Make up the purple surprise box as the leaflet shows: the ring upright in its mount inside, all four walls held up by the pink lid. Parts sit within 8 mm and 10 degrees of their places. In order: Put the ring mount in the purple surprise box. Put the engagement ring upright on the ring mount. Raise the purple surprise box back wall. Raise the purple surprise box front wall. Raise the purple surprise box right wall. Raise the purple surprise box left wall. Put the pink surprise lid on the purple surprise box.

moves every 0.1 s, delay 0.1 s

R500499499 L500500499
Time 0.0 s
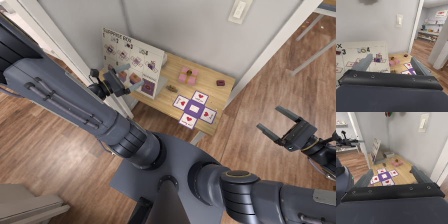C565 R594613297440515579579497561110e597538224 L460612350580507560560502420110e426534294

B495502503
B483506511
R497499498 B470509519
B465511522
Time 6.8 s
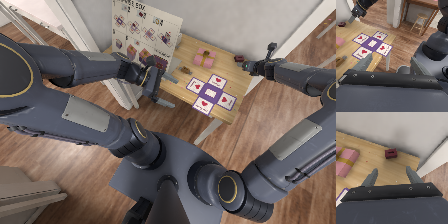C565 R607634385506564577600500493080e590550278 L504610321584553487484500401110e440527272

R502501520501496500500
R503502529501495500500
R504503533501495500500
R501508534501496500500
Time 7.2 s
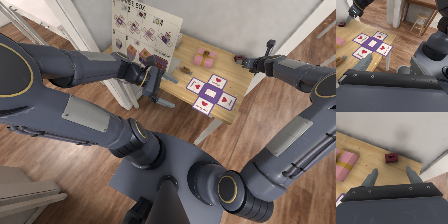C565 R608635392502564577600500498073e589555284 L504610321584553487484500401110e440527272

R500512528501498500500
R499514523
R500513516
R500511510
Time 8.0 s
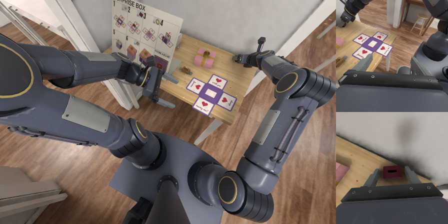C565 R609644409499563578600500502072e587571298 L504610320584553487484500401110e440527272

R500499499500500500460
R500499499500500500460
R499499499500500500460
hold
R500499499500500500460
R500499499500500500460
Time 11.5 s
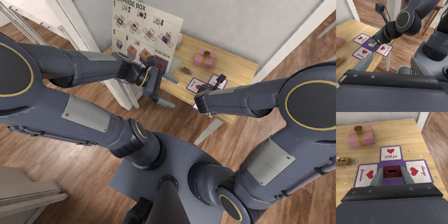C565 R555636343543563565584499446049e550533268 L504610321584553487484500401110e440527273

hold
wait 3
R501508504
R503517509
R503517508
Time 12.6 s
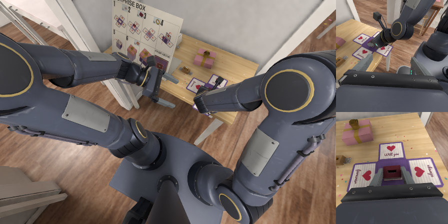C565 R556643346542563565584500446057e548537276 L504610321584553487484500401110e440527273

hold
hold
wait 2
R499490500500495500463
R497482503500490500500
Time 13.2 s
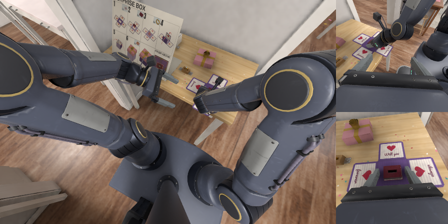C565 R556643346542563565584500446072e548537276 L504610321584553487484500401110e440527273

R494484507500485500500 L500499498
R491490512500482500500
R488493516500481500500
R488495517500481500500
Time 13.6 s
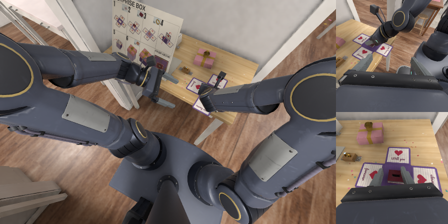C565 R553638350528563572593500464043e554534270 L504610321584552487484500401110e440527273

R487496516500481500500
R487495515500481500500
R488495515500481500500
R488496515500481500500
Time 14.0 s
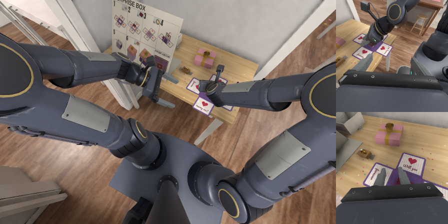C565 R548636357509563577599499489035e562535271 L504610321584553487484500401110e440527272

R487496515500481501500
R487496515500481501500
R488496514500481500500
R488496514500481500500
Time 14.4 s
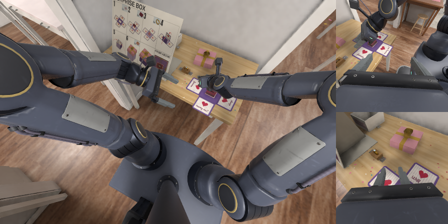C565 R542634365484564575598499521035e573539273 L504610321584553487484500401110e440527272

R488495514500481500500
R488496513500481501500
R488495514500481501500
R488496513500481500500
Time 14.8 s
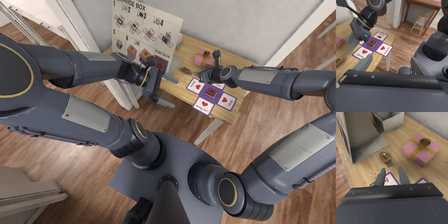C565 R537633371464564567588499548035e585546277 L504610321584553487484500401110e440527272

R487495513500481500500e521527515
R489496512500481501500e517527516
R491496512500483501500e510524516
R490496511500484500500
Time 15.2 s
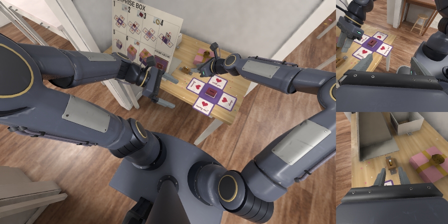C565 R532632376448565556573500568035e593557283 L504610321584553487484500401110e440527272

R493497507500488500500
R495498503500493501500
R497498502501496501500
R498499501501497500500
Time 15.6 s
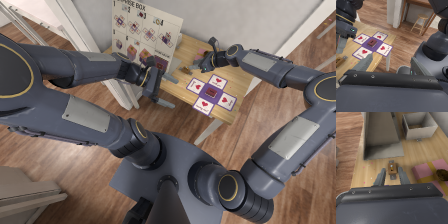C565 R529630381437564543557500582035e594564288 L504610320584553487484500401110e440527272

R499499500
hold
hold
hold
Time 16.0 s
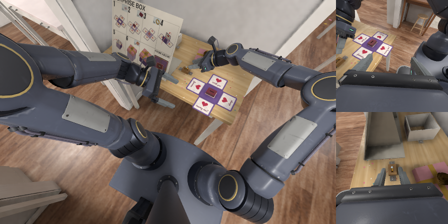C565 R528630381436564542554500584035e594565289 L504610320584553487484500401110e440527272

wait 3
R494506503500499500500
R489513506500498500500
R488515506
R490513504500499500500
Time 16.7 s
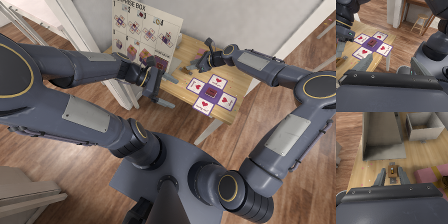C565 R526633383435564541553500585035e593567292 L504610321584553487484500401110e440527272

R493510503
R494508503
R496505501
hold
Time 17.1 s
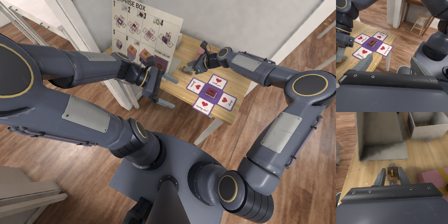C565 R522639385435564540552500585035e591571295 L504610320584553487484500401110e440527272

hold
R501498499500500500465
hold
hold
hold
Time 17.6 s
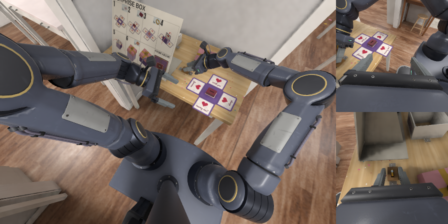C565 R522639385435564540552500585035e591571296 L504610320584553487484500401110e440527272

hold
hold
hold
hold
R503489495
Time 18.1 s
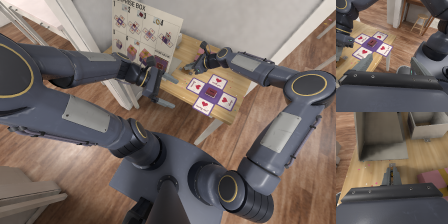C565 R522639385435564540552500585006e591571296 L504610320584553487484500401110e440527272

R508480490
R519483478500501500500
R529492467
R535497461e532491465
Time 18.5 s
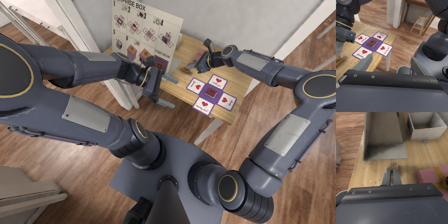C565 R526633380435564540553500585006e594566290 L504610320584552487484500401110e441527272

R535498460500500500500
R535498461
R535498461
R534498461500500500500
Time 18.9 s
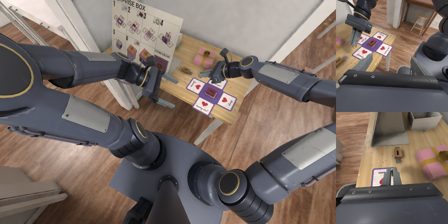C565 R539632366436564541554500584006e606561274 L504610321584552487484500401110e440527272

R534498461
R530498465e515497463
R526499470499500500500
R518499479
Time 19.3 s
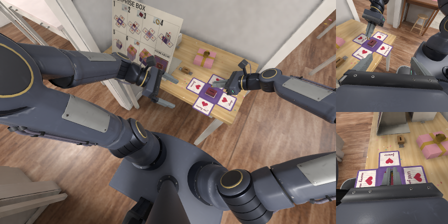C565 R556632347436564542554499584006e614558256 L504610321584553487484500401110e440527273

R511499487
R505500494500500500500
R501500498
hold
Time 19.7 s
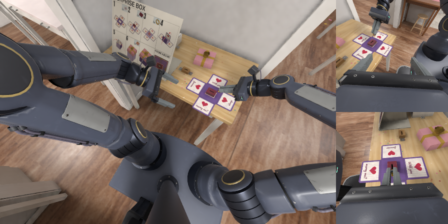C565 R562632341436565542554500584006e615557249 L504610321584553487484500401110e440527273

hold
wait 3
R490503506
R482508511
R482512511
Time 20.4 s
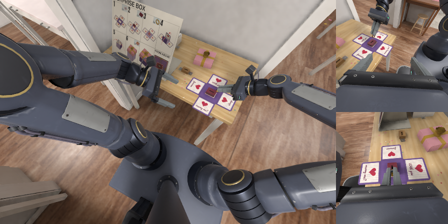C565 R559633343436564541554500584006e615557251 L504610321584553487484500401110e440527273

R487512507
R493511503
R498509500500500500524
R500505499
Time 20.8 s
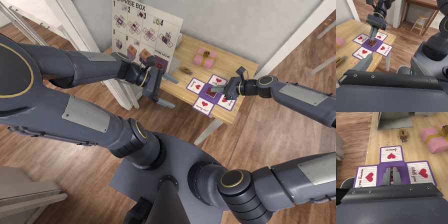C565 R554638346436565542554500584006e615560258 L504610321584553487484500401110e440527272

hold
hold
hold
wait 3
R500491500501496498500 L502502502500500501460
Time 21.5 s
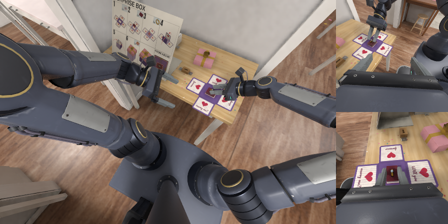C565 R554639346436565541554500584030e615561258 L504610321584553487484500401110e440527272

R501484500502491495540 L504504504500499501460
R502487503502488492540 L505505505501499500460
R504494506502486491540 L506506506501499501500
R505499508502485490540 L508507508500498501500
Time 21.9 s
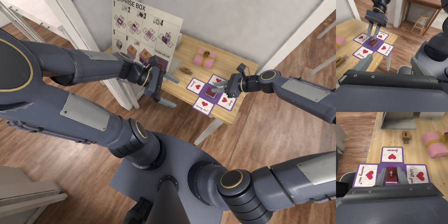C565 R555635347436568536545495589035e613558259 L506612322584553487485500401110e439527276

R505501508502485490540e495505517 L509508509500498501500
R505501508502485490540e496506517 L509509510500498502500
R506501508502485490532 L510510511500498502500
R506501509502485490500 L511510511501498501460
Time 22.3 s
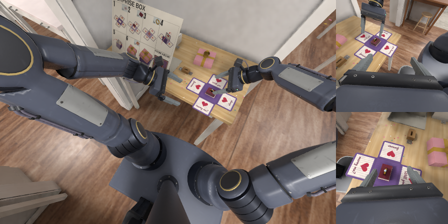C565 R557635350440576523521487597093e610560266 L510616327583555489488499401103e435529283

R506501509502485491500 L511510511501497501460
R506501508502485491500 L511510511500497502460
R507502508502485490500 L511510511500497502460
R507501509502486490500 L510510512500498502460e492511524
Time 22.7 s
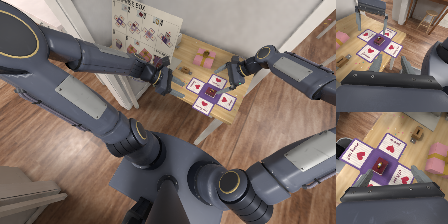C565 R560636354447584513496483598110e607562274 L515621332582557493491499400046e431532294

R507501509503485490500 L510510512501498502469e493512525
R507501509503485490500 L511510511501497501500
R507501510502485490500 L512510511500497501500
R507501510502485490500 L511510511500498502500
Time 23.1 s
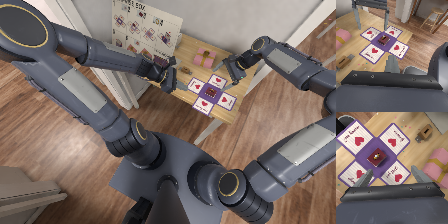C565 R563636358457590506474482595110e602564281 L519625337581559495494500400000e429536304

R507501509502485490500 L511510511501498502500
R507500509502485490500 L511510511501498502500
R507500510503485490500 L510510511500498502500
R508500510503485490500 L510509511500497501500
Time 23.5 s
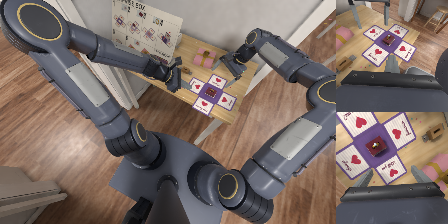C565 R567637363472596499448485584110e597566288 L525630342579561498498500400000e430541314

R508501510502486490500 L510508509500498501500
R508500510502486490500 L509507508500498502500
R507500510502485491500 L508507507
R506500508502487492500 L506505506501499501500
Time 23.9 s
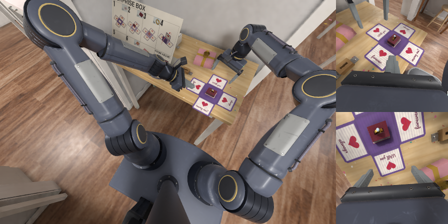C565 R570638368487599498429492570110e591567292 L529635347578563500501499400000e433544321

R505500507502490493500e495505506 L505504505501499501500
R504499504502493495500 L504503503
R503500502501496497500 L503502502500499500500
R501499501500498498500 L502501501500499500500
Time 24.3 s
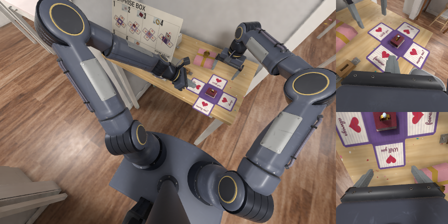C565 R573638371498600500418498557110e589568295 L532637350577564502502500400000e435546324

R501499501500498499500 L502501501
R501499500501498499500
hold
hold
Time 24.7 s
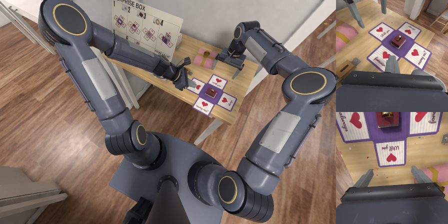C565 R573638372500600500416500554110e588569296 L533638350577564502503500400000e435546325

hold
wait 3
R500512499 L502509499
R500523500 L504518499500499500500
R500524500 L504518499
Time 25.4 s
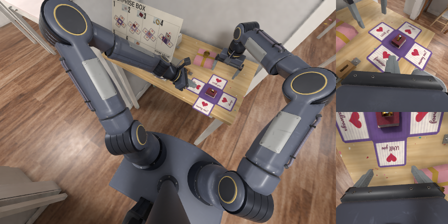C565 R573640372500600500416500554110e588569296 L533639351577564503503500400000e435548327

R500515499 L502512499
R500507498 L500506499
L500501499
hold
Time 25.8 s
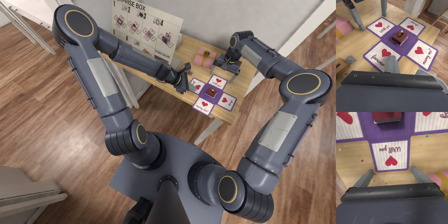C565 R573647372500600500416500554110e589572297 L534645350577564503504500400000e434554333

R500501499500500500497 L500501499
hold
R500501499500500500497
R500501499500500500497
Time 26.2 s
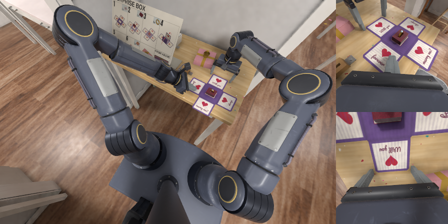C565 R573647373500600501416500554107e589572297 L534645351577564503504500400000e434554333

hold
R500501499500500500497
hold
R500501499500500500497
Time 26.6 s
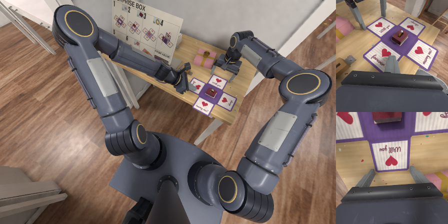C565 R573647373500600500416500554101e589572297 L534645351577564503504500400000e434554333

hold
R500501499500500500497
hold
R500501499500500500497
hold
R500501499500500500497
R500501499500500500497
R500501499500500500497
R500501499500500500497
R500501499500500500497
R500501499500500500497
R500501499500500500496
R500499499500500500508
R500496499
R499493499
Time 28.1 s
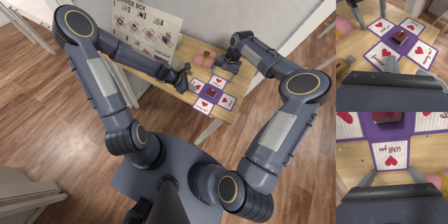C565 R573647373500600500416500554096e589572297 L534645351577564503504500400000e434554333

R499492498
R499492498
R499492498
R499490498
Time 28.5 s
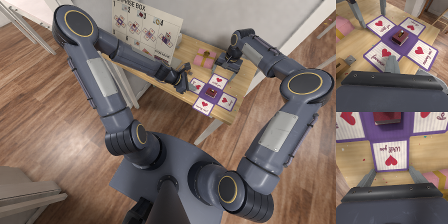C565 R573644372500600500416500554096e588570296 L534645350577564503504500400000e434554333

R498490497
R498490496
R498489495
R497488494
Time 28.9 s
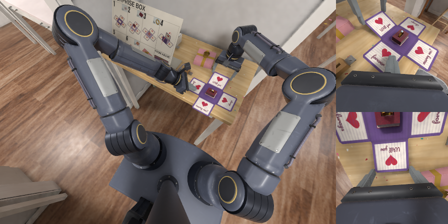C565 R573641371500600500416500554096e588568295 L534645350577564503504500400000e434554333

R496487493
R495486492
R494486490500500500508
R493487488
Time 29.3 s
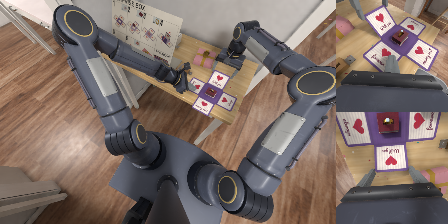C565 R571636369500600500416500554097e588565293 L534645350577564503504500400000e434554333

R492487487
R491489486e503493492
R491490485
R490492483
